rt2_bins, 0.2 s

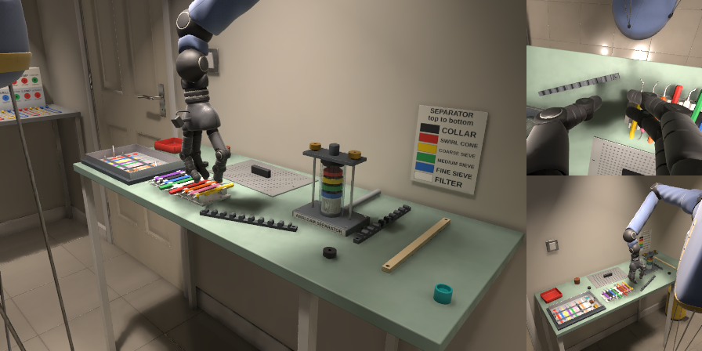R 457 -390 948, -9 -13 -99, 53 83 -16, 40, tips 0 -32 177, 15 30 178, -15 31 178. Base. Camera -481 -652 1267, 94 12 -32, 13 -99 0

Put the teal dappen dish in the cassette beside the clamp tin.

0 106 97 128 131 126 129 187 128 128 128 128 128 128 128 128 128 128 128 128
